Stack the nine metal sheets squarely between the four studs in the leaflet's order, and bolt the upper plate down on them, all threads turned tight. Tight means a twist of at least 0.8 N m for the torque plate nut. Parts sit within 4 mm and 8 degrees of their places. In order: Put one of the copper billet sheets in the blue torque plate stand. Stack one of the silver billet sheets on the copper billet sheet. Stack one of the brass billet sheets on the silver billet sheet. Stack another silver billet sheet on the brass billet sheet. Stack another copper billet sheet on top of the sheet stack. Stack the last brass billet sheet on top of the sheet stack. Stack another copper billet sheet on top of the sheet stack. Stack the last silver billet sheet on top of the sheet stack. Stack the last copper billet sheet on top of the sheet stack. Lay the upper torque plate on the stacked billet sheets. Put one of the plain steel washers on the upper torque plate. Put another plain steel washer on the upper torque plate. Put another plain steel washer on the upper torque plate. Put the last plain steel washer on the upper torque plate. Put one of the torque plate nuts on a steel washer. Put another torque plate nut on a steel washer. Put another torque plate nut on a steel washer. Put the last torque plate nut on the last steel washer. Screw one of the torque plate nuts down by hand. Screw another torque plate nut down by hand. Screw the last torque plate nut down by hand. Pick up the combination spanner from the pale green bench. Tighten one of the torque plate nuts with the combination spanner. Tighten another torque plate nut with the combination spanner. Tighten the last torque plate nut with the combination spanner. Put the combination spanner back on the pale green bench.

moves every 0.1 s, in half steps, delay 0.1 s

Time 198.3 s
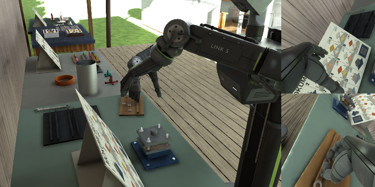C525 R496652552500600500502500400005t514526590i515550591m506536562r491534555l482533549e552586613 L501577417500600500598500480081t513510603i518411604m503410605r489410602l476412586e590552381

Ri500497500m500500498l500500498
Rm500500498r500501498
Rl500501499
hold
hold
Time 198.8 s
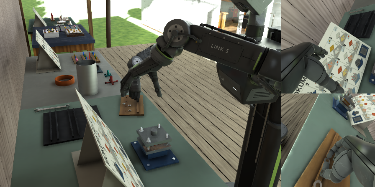C525 R496652552500600500502500400005t514526590i515550591m506536558r491534551l482534546e552586613 L501577417500600500598500480081t513510603i518411604m503410605r489410602l476412586e590552381

R503490501
R502480499
R505460487
R510448469
R518444434
R527450402
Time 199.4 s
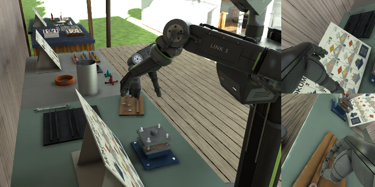C525 R496647550500600500502500400005t515526591i515550592m506536558r492535551l482534546e552585614 L501577417500600500598500480081t513510603i518411604m503410605r489410602l476412586e590552381

R532456378e458482466
R536460367
R537462364
R539462365
R539462365e439478429
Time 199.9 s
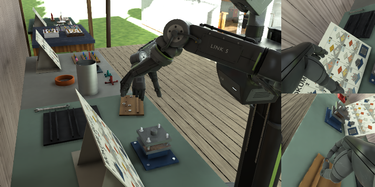C525 R502638527500600501502501400005t515526591i515550592m506536558r492535551l482534546e544581607 L501577417500600500598500480081t513510603i518411604m503410605r489410602l476412586e590552381

R538462366e439474420
R538462366e440474413
R538464366e444476407
R538464366e447472394
R537466364
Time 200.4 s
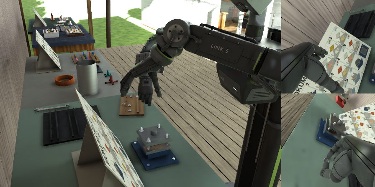C525 R509631499500600501502501400005t515526591i515550592m506536558r492535551l482534546e532576591 L501577417500600500598500480081t513510603i518411604m503410605r489410602l476412586e590551381

R539472363
R538478362
R538486362e474484371
R539492363e482490365
R538496366e492492367
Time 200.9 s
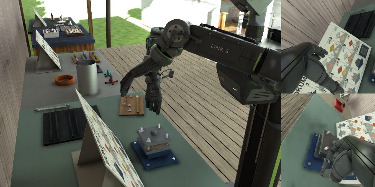C525 R517625470501600501502501400005t515526591i515550592m506536558r492535551l482534546e523571566 L501577416500600500598500480081t513510603i518411604m503410605r489410602l476412586e590552381

R536498371e500502370
R530504392e506502394
R522508419e508506417
R514508454e506508451
hold
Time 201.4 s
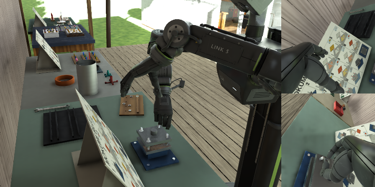C525 R524626445501600501503501400005t515526591i515550592m506536558r492535551l482534546e523570542 L501577416500600500598500480081t513510603i518411604m503410605r489410602l476412586e590551381

hold
R501500502499498503500
hold
hold
hold
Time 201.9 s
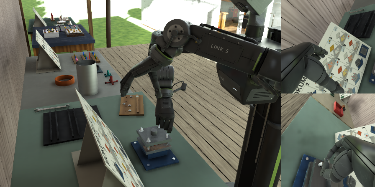C525 R524626442500600500503500400005t515526591i515550592m506536558r492535551l482534546e523571539 L501577416500600500598500480081t513510603i518411604m503410605r489410602l476412586e590551381

R501506502
R499514503
R499520503
R501520502
R501516502
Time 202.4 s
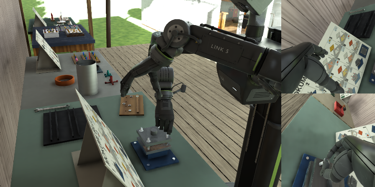C525 R524628442499600500503500400005t515526591i515550592m506536558r492535551l482534546e523572539 L501577416500600500598500480081t513510603i518411604m503410605r489410602l476412586e590551381

hold
hold
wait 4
R502498504
R503498505
hold
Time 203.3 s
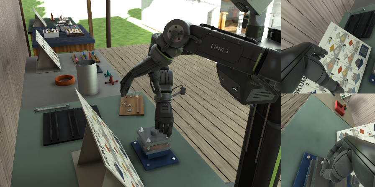C525 R524630442500600500503500400005t515526591i515550592m506536558r492535551l482534546e523573539 L501577416500600500598500480081t513510603i518411604m503410605r489410602l476412586e590551381

hold
hold
R503504501
R502510499
R502516499
R503518501
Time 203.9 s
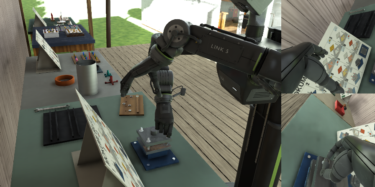C525 R524631442500600500503500400005t515526591i515550592m506536558r492535551l482534546e523574539 L501577416500600500598500480081t513510603i518411604m503410605r489410602l476412586e590551381

hold
R503506503
hold
hold
hold
Rt500501500i501498499
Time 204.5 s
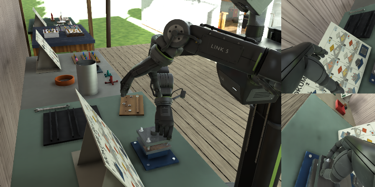C525 R524634442500600500503500400005t515526591i515550592m506536558r492535551l482534546e523575539 L501577416500600500598500480081t513510603i518411604m503410605r489410602l476412586e590551381

Rt500499500i500499500
Ri500501500
Rt500498500i499503500
Rt500497500i499505500m500500501
Ri499506500m500500503r500500502l500500501
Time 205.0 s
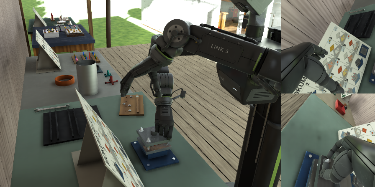C525 R524634442500600500503500400007t515525591i515552592m506536558r492535551l482534546e523575539 L501577416500600500598500480081t513510603i518411604m503410605r489410602l476412586e590551381

Rr500499502
Ri500502500m500500503r500499503l500500501
Rr500500502l500500501
Rr500500502l500500501
Rm500500501l500500501
Rl500500501
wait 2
R501476506
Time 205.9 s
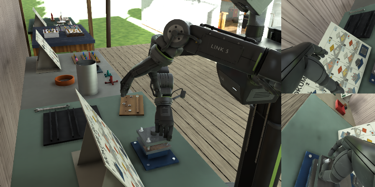C525 R524634442500600500503500400011t514522591i514557592m506536562r492534555l481534549e523575539 L501577416500600500598500480081t513510603i518411604m503410605r489410602l476412586e590551381

R500454513
R492444545
R484450580e494470578
R477468612e495480608
R473484629e500488621
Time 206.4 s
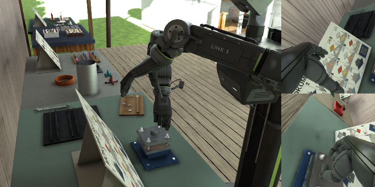C525 R522625450499600500503500400011t515522591i514557592m506536562r492534555l481534549e523571545 L501577416500600500598500480081t513510603i518411604m503410605r489410602l476412586e590551381

R472496636
R471502639
R471508639501500497500
R471512639
R473518638e539518614
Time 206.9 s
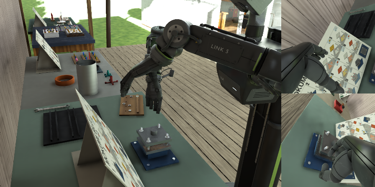C525 R516625477499600499503499400011t515522591i514557592m506536562r492534555l481534549e524571571 L501577416500600500598500480081t513510603i518411604m503410605r489410602l476412586e590552381

R473522638
R472526636
R472526636
R472528636e559524590
R472528636e562518582
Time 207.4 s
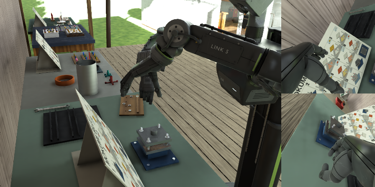C525 R509629505500600499503499400011t515522591i514557592m506536562r492534555l481534549e534576594 L501577417500600500598500480081t513510603i518411604m503410605r489410602l476412586e590552381

R472528636
R472528636
R472528636
R472528636
R471528634
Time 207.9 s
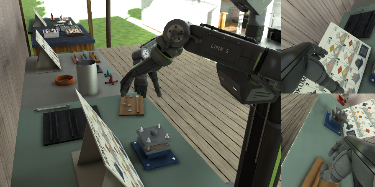C525 R503635532500600499503499400011t515522591i514557592m506536562r492534555l481534549e547580610 L501577417500600500598500480081t513510603i518411604m503410605r489410602l476412586e590552381

R471526634e547506536
R472528632e536504525
R475530624e532504521
R481536597e518508511
R488538565e505512502
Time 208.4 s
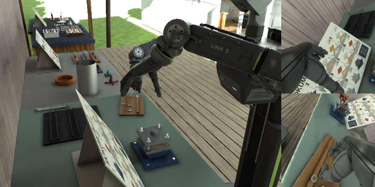C525 R497641559500600499503499400011t515522591i514557592m506536562r492534555l481534549e556582617 L501577417500600500598500480081t513510603i518411604m503410605r489410602l476412586e590552381

R493528534e503506501
R498514514
R500504504501502502500
hold
hold
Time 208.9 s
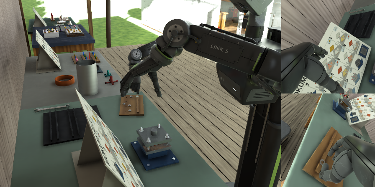C525 R496646565500600500503500400011t515522591i514557592m506536562r492534555l481534549e557583618 L501577417500600500598500480081t513510603i518411604m503410605r489410602l476412586e590552381

R502498499500500500500
R503506497
R502516495
R501526493502500499500
R502530495
R503526497
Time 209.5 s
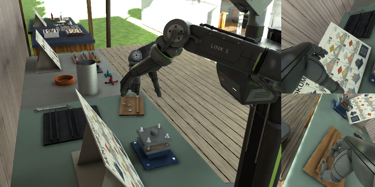C525 R496648565500600500502500400011t515522591i514557592m506536562r492534555l481534549e557584618 L501577417500600500598500480081t513510603i518411604m503410605r489410602l476412586e590552381

hold
R502506499
hold
hold
hold
hold
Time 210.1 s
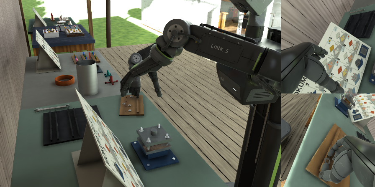C525 R496652564500600500502500400011t515522591i514557592m506536562r492534555l481534549e556585617 L501577417500600500598500480081t513510603i518411604m503410605r489410602l476412586e590552381

hold
R504498498
R503498497
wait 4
R501500502
R500500504
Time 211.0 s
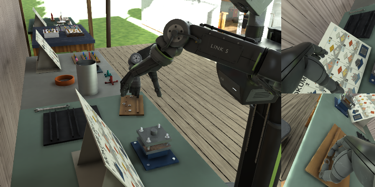C525 R496651564500600500502500400011t515522591i514557592m506536562r492534555l481534549e556585617 L501577417500600500598500480081t513510603i518411604m503410605r489410602l476412586e590552381

R502502504
hold
R503502501
Rt500503500i500497500l501499501
Rt500505500i500495500
hold
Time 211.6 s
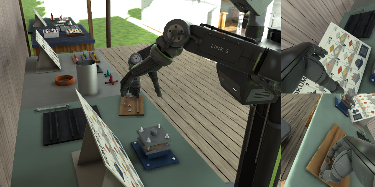C525 R496652564500600500502500400009t515524591i515555591m506536562r492534555l482533549e556585617 L501577417500600500598500480081t513510603i518411604m503410605r489410602l476412586e590552381

Ri501495501
Ri500496501
R500502500t500497500i500499500
Rt500500498i500499498m500500499r500500499l500500499
R501502502m500500498r500500498l500500498
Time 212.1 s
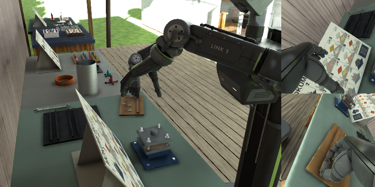C525 R496652564500600500502500400005t514526591i515550592m506536562r492534555l482533550e556585617 L501577417500600500598500480081t513510603i518411604m503410605r489410602l476412586e590552381

Rt500502499i500497499m500500497r500500497
Ri500497500l500500498
Rm500500498r500501498l500501498
Rm500500498
Rr500501499
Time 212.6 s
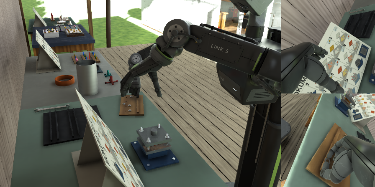C525 R495652564500600500502500400005t514526590i515550591m506536558r492534552l482534546e556585617 L501577417500600500598500480081t513510603i518411604m503410605r489410602l476412586e590552381

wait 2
R503490501
R502478499
R504460489
R507450472500498500500
R516450438500496500500
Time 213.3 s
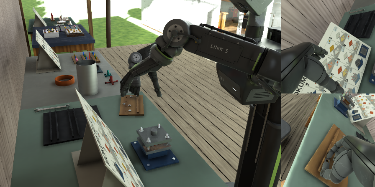C525 R495649564500600500502500400005t514526590i515550592m506536558r492535551l482534546e557585617 L501577417500600500598500480081t513510603i518411604m503410605r489410602l476412586e590552381

R521454407500492500500
R527462382500490500500
R529464372500490500500e454488466
R530468368498490501500e449484460
R530468368498490501500
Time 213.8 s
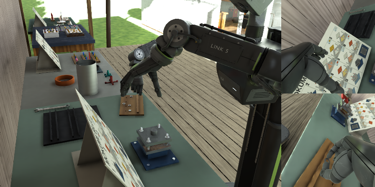C525 R499640546500600501507501400005t514526590i515550592m506536558r492535551l482534546e552583614 L501577417500600500598500480081t513510603i518411604m503410605r489410602l476412586e590552381

R530468368498490501500
R531468367497490499500
R531468367498492501500
R532468369498492501500e438484423
R530468369498490501500e441476415
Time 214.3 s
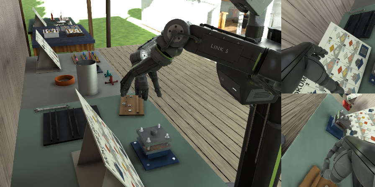C525 R505634519500600501514501401005t514526590i515550592m506536558r492535551l482534546e540580602 L501577417500600500598500480081t513510603i518411604m503410605r489410602l476412586e590552381

R530468369498490501500
R530470369498490501500
R530470369498490501500
R530472369498490501500e458486389
R530476368498490501500e465488384
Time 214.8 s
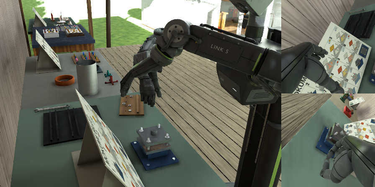C525 R511628491500600501521501402005t514526590i515550592m506536558r492535551l482534546e528576583 L501577416500600500598500480081t513510603i518411604m503410605r489410602l476412586e590552381

R530484369498492501500e472490381
R528492375498492501500e480494379
R523500397498494501500
R518506424498494501500
R511506457
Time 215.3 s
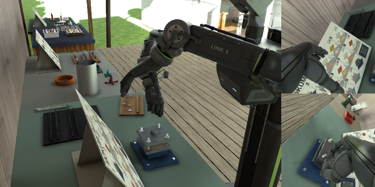C525 R517625465500600501527501404005t514526590i515550592m506536558r492535551l482534546e522573559 L501577416500600500598500480081t513510603i518411604m503410605r489410602l476412586e590552381

hold
hold
hold
hold
hold
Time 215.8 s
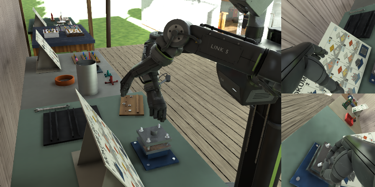C525 R518626459500600500529500404005t514526590i515550592m506536558r492535551l482534546e522574553 L501577416500600500598500480081t513510603i518411604m503410605r489410602l476412586e590552381

hold
hold
R500500504
hold
hold
R502498504
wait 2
R503508503
